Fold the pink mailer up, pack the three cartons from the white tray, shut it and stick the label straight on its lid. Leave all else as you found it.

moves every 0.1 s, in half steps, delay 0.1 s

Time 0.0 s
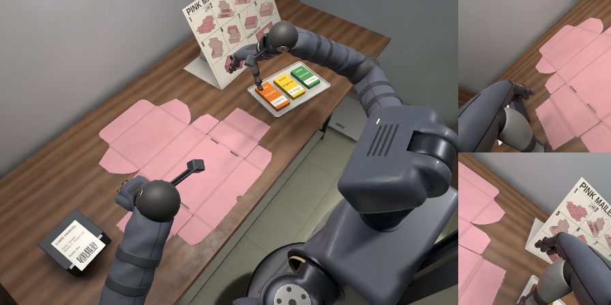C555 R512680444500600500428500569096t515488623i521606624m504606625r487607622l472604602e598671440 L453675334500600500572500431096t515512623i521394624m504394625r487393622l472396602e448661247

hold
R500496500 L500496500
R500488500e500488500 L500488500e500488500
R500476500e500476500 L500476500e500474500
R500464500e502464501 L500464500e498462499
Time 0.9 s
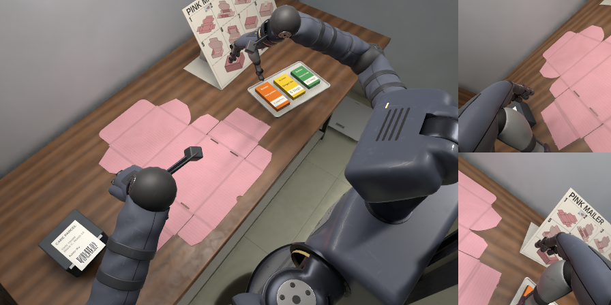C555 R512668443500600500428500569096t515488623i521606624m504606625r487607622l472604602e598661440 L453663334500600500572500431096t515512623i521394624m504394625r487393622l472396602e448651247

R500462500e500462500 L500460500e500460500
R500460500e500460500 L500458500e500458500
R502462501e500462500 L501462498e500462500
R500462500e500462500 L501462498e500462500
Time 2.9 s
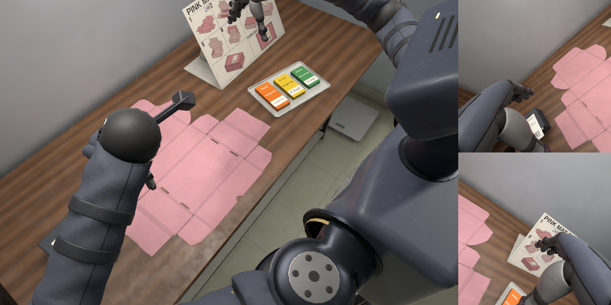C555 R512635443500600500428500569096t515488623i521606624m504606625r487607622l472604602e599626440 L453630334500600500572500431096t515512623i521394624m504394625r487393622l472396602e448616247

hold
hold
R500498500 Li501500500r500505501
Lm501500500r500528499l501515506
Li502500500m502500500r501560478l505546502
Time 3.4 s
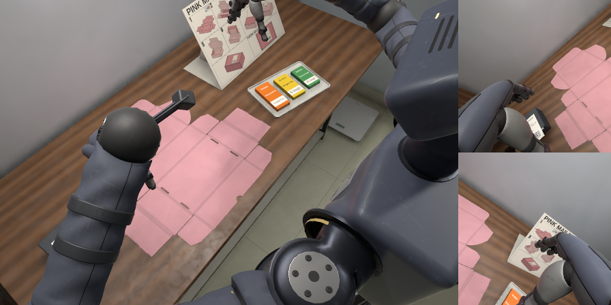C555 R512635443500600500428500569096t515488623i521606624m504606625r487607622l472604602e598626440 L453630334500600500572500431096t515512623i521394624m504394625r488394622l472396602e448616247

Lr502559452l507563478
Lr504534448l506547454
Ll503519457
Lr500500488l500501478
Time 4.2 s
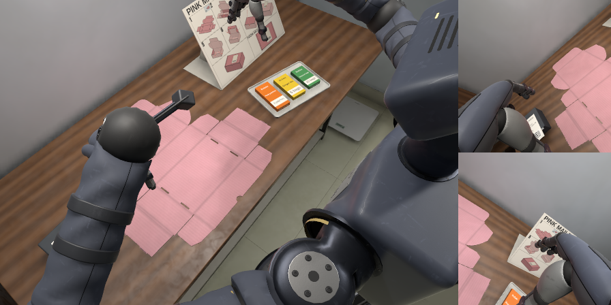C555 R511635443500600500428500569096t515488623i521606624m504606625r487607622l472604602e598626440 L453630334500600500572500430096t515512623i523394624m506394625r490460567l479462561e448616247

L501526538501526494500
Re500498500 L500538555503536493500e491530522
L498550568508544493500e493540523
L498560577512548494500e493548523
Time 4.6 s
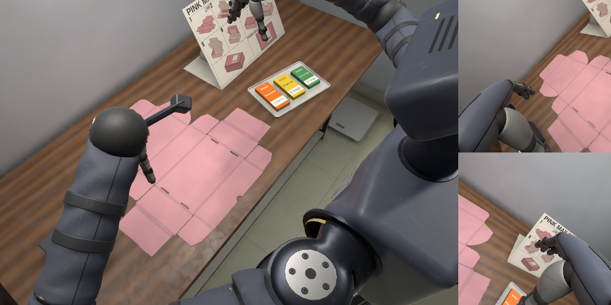C555 R512635443500600500428500569096t515488623i521606624m504606625r487607622l472604602e598626440 L454636343504600501555499417096t515512623i523394624m506394625r490460566l479461560e447619250

L498570581518550495500e497554525
L498580583521550497500e500566527
L494586581526546501500e506572525
L491592573530538506500e512574517
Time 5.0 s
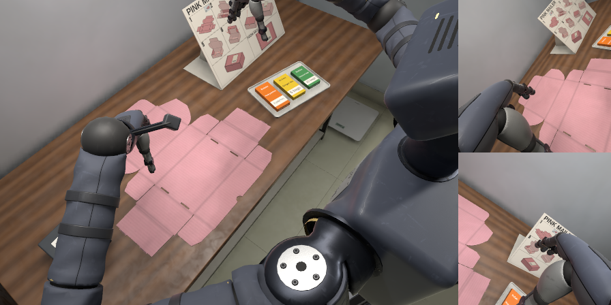C555 R511635443500600500428500569096t515488623i521606624m504606625r487607622l472604602e599626440 L453652361509599511522509403096t515512623i523394624m506394625r490460566l479461560e446631256

L489594564532530507500e517572511
L487594554531524510500e520568510
L488588543528516511500e522562504
L490578531523510511500e521554502
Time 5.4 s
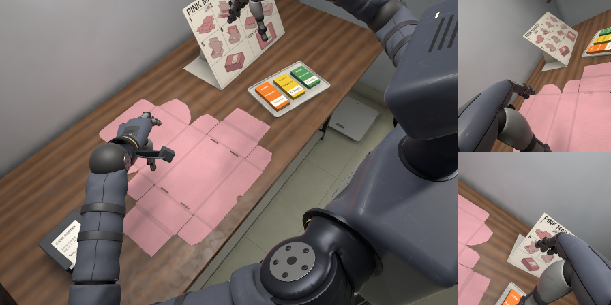C555 R511635443500600500428500569096t515488623i521606624m504606625r487607622l472604602e599626440 L451672375508595530499530405096t515512623i523394624m506394625r490460566l479461560e449646259

L490562520517506511500e519542498
L493544510512502508500
L496522505506500505500
L499508502
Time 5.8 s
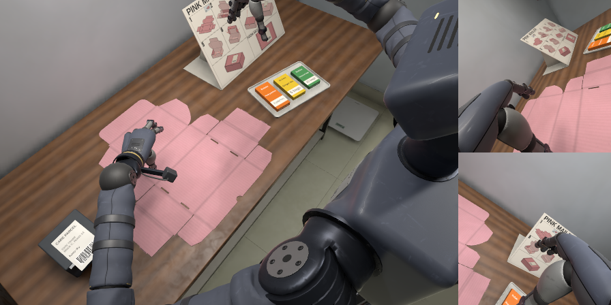C555 R511635444500600500428500569096t515488623i521606624m504606625r487607622l472604602e599626440 L449684379503591540494540409096t515512623i523394624m506394625r490460566l479461560e453655259

hold
hold
hold
R500502500
R499512497e496514498
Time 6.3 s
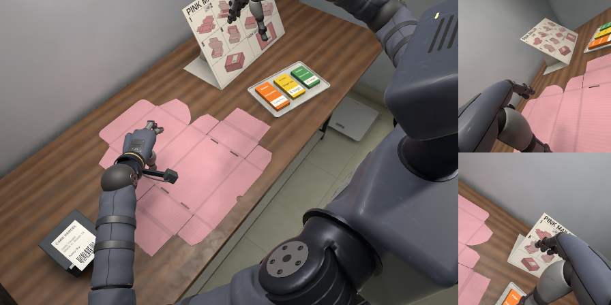C555 R511635444500600500428500569096t515488623i521606624m504606625r487607622l472604602e599626440 L449684379503591540494541409096t515512623i523394624m506394625r490460566l479461560e453656259

R496530494501498498500e493526497
R492548489e492540494
R489562486500496496500e489552490
R489578481e489564486
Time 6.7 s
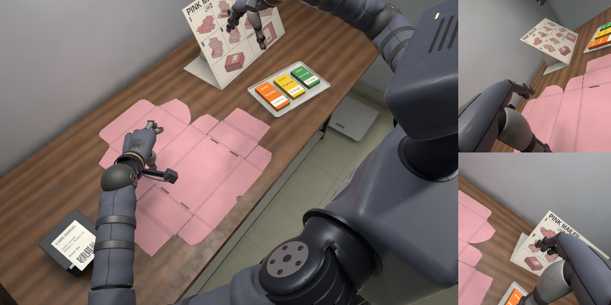C555 R511641442501600500427500569096t515488623i521606624m504606625r487607622l472604602e598631440 L449684379503591540494541409096t515512623i523394624m506394625r490460566l479461560e453656259

R493588474499496497500e492572480
R495594469497498496500e499584475
R500598467497498496500e498584468
R506598465497500496500e505586462
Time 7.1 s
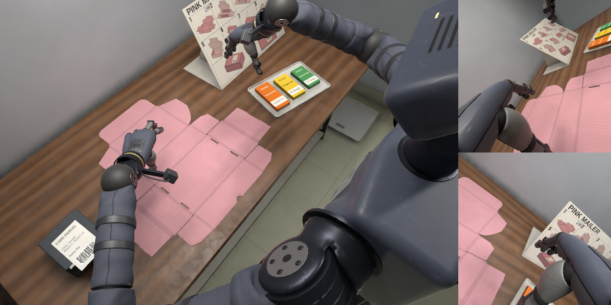C555 R509661436504600499426504567096t515488623i521606624m504606625r487607622l472604602e596646436 L449684379503591540494541409096t515512623i523394624m506394625r490460566l479461560e453656259

R509592462496500498500e510586456
R514586462496502498500e514580453
R517576464496504498500e518572453
R520564468496504498500e519560456
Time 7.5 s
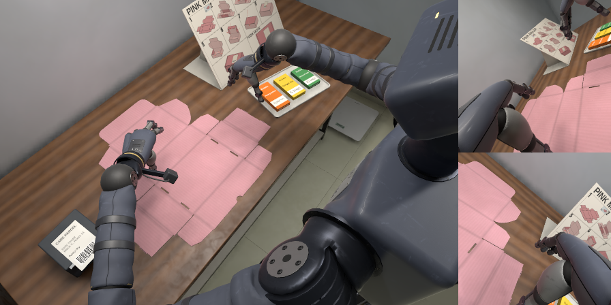C555 R511679429505600497426506567096t515488623i521606624m504606625r487607622l472604602e598664427 L449684379503591540494541409096t515512623i523394624m506394625r490460566l479461560e453656259

R519552474e518548462
R514540480498502499500e515536469
R511526487e510522480
R505512494498502499500e504510491
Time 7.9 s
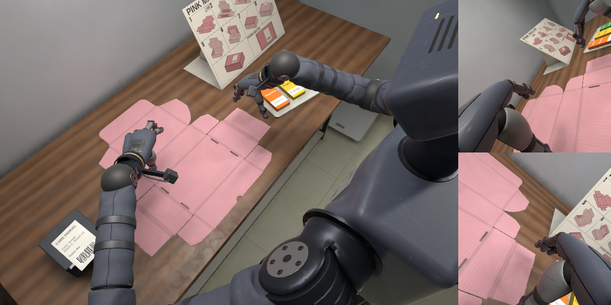C555 R515691423506600494428508569096t515488623i521606624m504606625r487607622l472604602e602675419 L449684379503591540494541409096t515512623i523394624m506394625r490460566l479461560e453656259

hold
hold
hold
Rt518509502i501507497m500503500r500501500
Rt548539497i502520490m500516497r499508497l499502499
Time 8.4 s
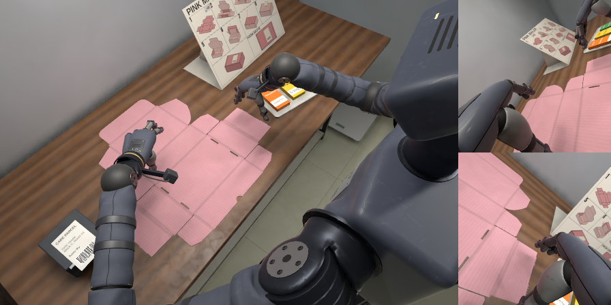C555 R515692423506600494428509569096t515488623i521606624m504606625r487607622l472604602e602676417 L449684379503591540494541409096t515512623i523394624m506394625r490460566l479461560e453656259

Rt559569479i504529482m500529491r498521491l496506496
Rt537588459i505531476m500537482r497526486l492512490
Rt499580455m501530481r496527482l491514487
Rt482550469m501515488r497517486l492513486
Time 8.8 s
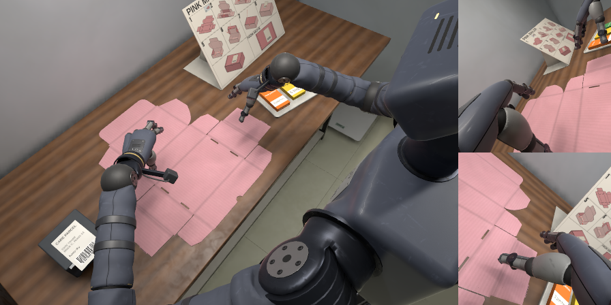C555 R515692423506600494428509569068t577552606i525633608m504635617r486626614l468609599e602676417 L449684379503591540494541409096t515512623i523394624m506394625r490460566l479461560e453656259

Rt481524485i500503497m500506494r498506495l495507493
Rt490506498i499493505m500498501r500498501
Rt499500501i498471513m500480512r501489507l500499500
Rt503496504i497451509m500454515r502468512l503484509
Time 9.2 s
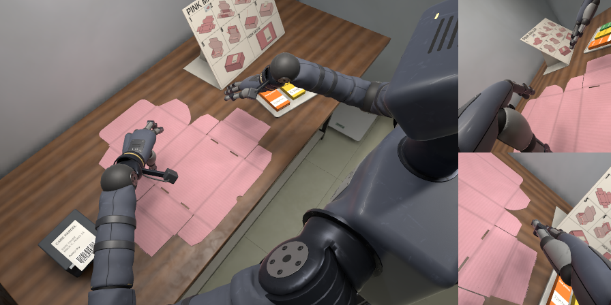C555 R515692423506600494428509569028t559602574i526640602m504651604r483640603l461620589e602676417 L449684379503591540494541409096t515512623i523394624m506394625r490460566l479461560e453656259

Rt504495504i498451497m500445505r503449505l506463509
Rt503496503m500456495r503453495l506456501
Rt503497501r502473492l504469495
Rt502498501i500497498m500491496
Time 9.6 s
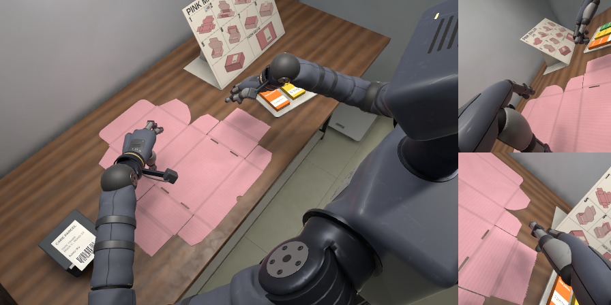C555 R515692423506600494428509569000t562598579i523584607m504593615r486589612l467584599e602676417 L449684379503591540494541409096t515512623i523394624m506394625r490460566l479461560e453656259

Rr500497497l500495497
Rt506492504r500498498l500497497
Rt502488507l500498498
Rt507485507
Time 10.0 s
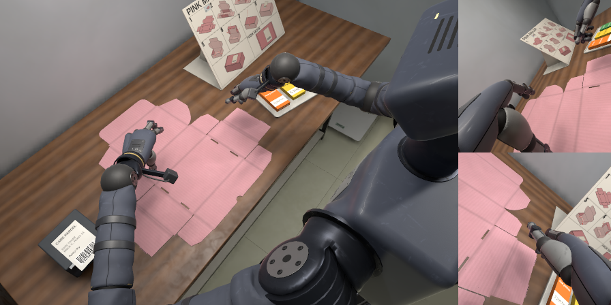C555 R515692423506600494428509569000t565595581i523581605m504584611r487579606l468569592e602676417 L449684379503591540494541409096t515512623i523394624m506394625r490460566l479461560e453656259

Rt523468509
Rt529460506
Rt524456504
Rt512453501
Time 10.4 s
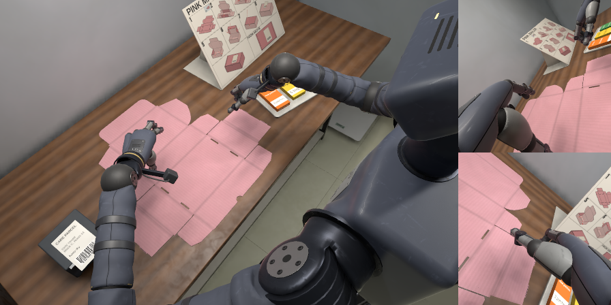C555 R515692423506600494428509569004t587564592i523581605m504584611r487579606l468569591e602676417 L449684379503591540494541409096t515512623i523394624m506394625r490460566l479461560e453656259

Rt504456500
Rt501457496
Rt497459491
Rt493466493
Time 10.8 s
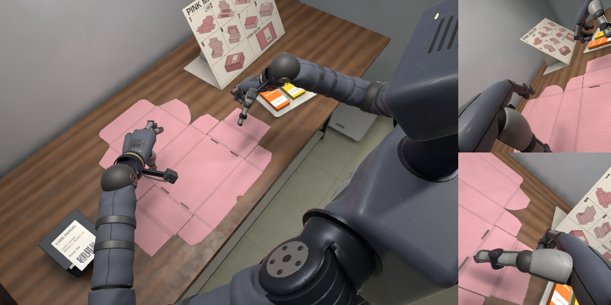C555 R515692423506600494428509569058t598509593i523581605m504584611r487579606l468569591e602676417 L449684379503591540494541409096t515512623i523394624m506394625r490460566l479461560e453656259

Rt489477499
Rt490488504
Rt485493510 B499500501
Rt481494511 B493500510
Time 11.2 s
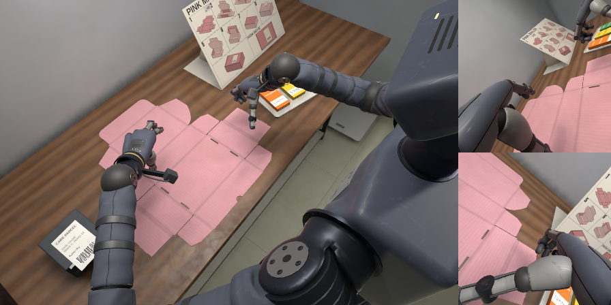C555 R515692423506600494428509569091t589476590i523581605m504584611r487579606l467569591e602676417 L449684379503591540494541409096t515512623i523394624m506394625r490460566l479461560e453656259

Rt480490507 B483500525
Rt478490506 L501498494 B477499535
R502494492t474495509 B480499532
Rt471498509 B489500516
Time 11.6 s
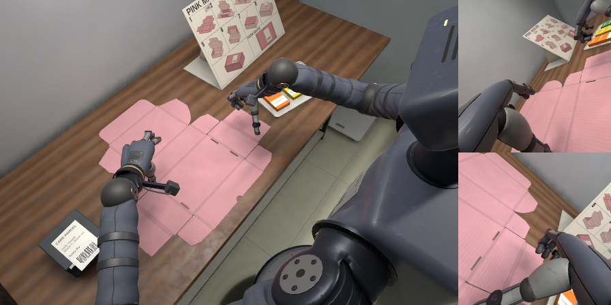C555 R513692415507600494424509565096t566470603i523581605m504584611r487579606l468569591e600676415 L449684368500592540499540408096t515512623i523394624m506394625r490460566l479461560e461656248

R498504508t473499507 L498504508
Rt475500504
Rt479500502 L499502506
L502496496
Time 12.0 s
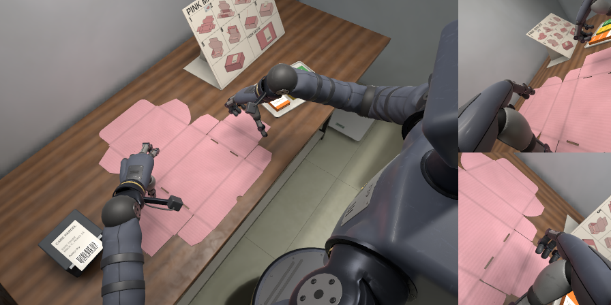C555 R512692412507600494423509563096t531470615i523581605m504584611r487579606l468569591e599676414 L449684362499591540502540409096t515512623i523394624m506394625r490460566l479461560e465656243

Rt493497498
hold
R499502502
hold
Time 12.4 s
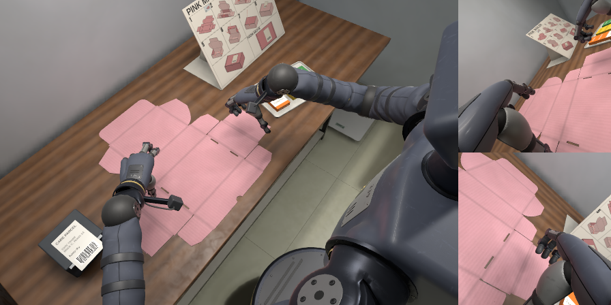C555 R512692411507600494423509563095t518472616i523581605m504584611r487579606l468569591e599676414 L449684362499591541502541409096t515512623i523394624m506394625r490460566l479461560e464656243

hold
R481524522499500497500 L472524507
R462550546495500496500 L443552517
R452564559495500496500 L428566525
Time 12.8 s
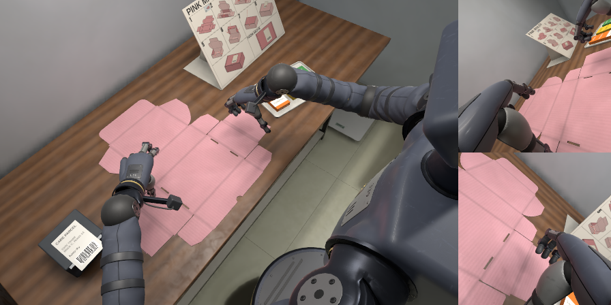C555 R511693413508600494423510563096t517470615i523581605m504584611r487579606l468569591e598676413 L447685362499591541501541409096t515512623i523394624m506394625r490460566l479461560e464656244

R452564559495498496500 L431566524
R456560554496498494500 L432562521
R460556550497500496500 L438558519
R469548536498500499500 L455550514
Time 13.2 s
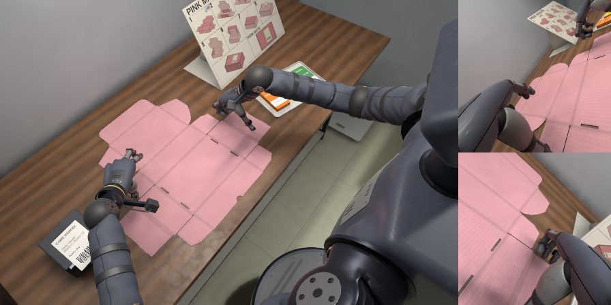C555 R501707425513599490423516561096t517470615i523581605m504584611r487579606l468569591e592676413 L432700367500591540502540409096t515512623i523394624m506394625r490460566l479461560e465662255

R484542519 L476542508
R496532505 L493534501
R501528498 L503528499
R501516498 L503516499
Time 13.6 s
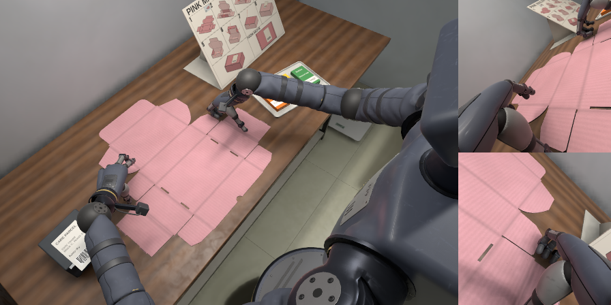C555 R496716429513598489423517561096t517470615i523581605m504584611r487579606l468569591e588677411 L426708370500591541502541409096t515512623i523394624m506394625r490460566l479461560e467667262

L503516499
R500510500499500497500
hold
R500508496 L503514499t502500500
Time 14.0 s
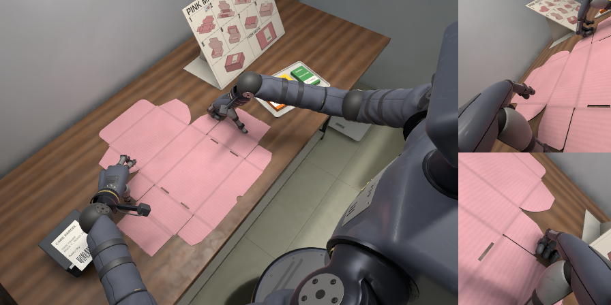C555 R496717429512599490423516561096t517470615i523581605m504583610r487579606l468569591e589677411 L426710369499592540502540408096t514512623i523394624m506394625r490460566l479461560e467667263

R502502483 L514508498503500499500t502501500
R506498470 L529504496
R525498463 L545504486501508498500t505501500
R542498463 L557504474496518498500
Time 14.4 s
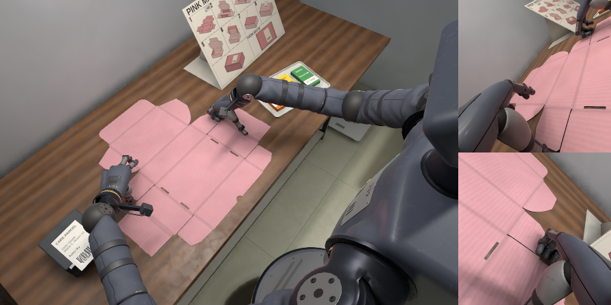C555 R497717427513599490423516561096t517470615i523581605m504584610r487579606l468569591e589678410 L428710369499592540502540408096t512512623i523394624m506394625r490460566l479461560e467667261

R551500464 L564506469496524500500t506501500e502494463
R550500466 L563506466496524500500t505501500e501492465
R549500468 L561506465494524499500t504501500e502496468
R547500467 L563506466493524501500
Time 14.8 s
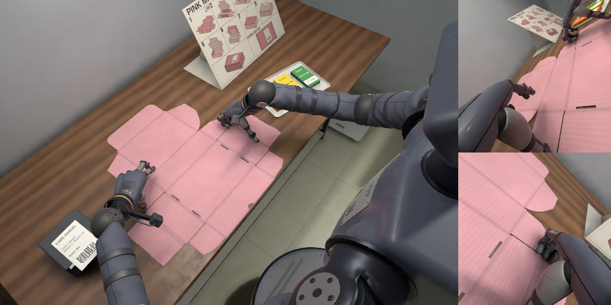C555 R506717419513599490423517561096t517470615i523581605m504584611r487579606l468569591e599680409 L441710363504593536488536408096t515512623i523394624m506394625r490460566l479461560e468666254

R548500465e545502499 L563506466493524501500
R549500468e545498499 L561506465494524499500
R549502468e545498495 L562506463494524499500
R547502467e545500495 L562506463493524501500t502499500
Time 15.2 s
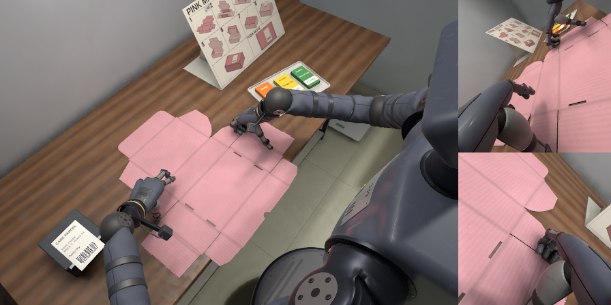C555 R517717412513599490423517561096t517470615i523581605m504584611r487579606l468569591e609681409 L453711356509595530471531409096t516513623i523394624m506394625r490460566l479461560e468665248

R548500465 L562506463493524501500t501499500
R546500469 L557506465495522502500
R529500481 L537504478497514501500t503498501
Lt502498501
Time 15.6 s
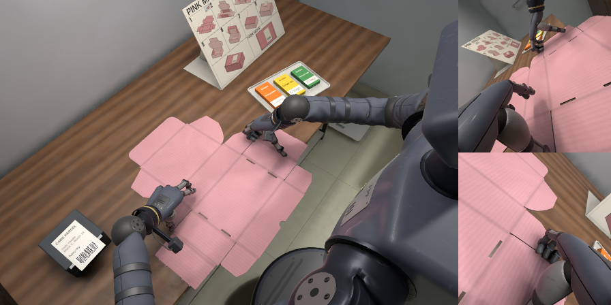C555 R526717406513599490423517561096t517470615i523581605m504584611r487579606l468569591e618681407 L464712349512596524457527414096t516514622i523394624m506394625r490460566l479461560e469663243

Lt503498501
Lt502498501
hold
Lt500497501
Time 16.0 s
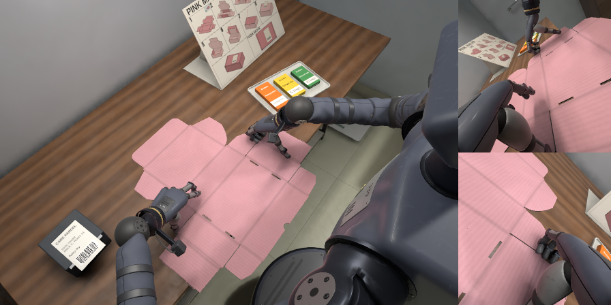C555 R528717404513599489423517561096t517470615i523581605m504583611r487579606l468569591e619681407 L468712347512597523454526415096t517513623i523394624m506394625r490460566l479461560e469663242

R494488504 L506488496
R484462510500498500500 L517464488t499497501
R460454518 L544456483
R426470524502498501500 L579472478500500500500t498501500
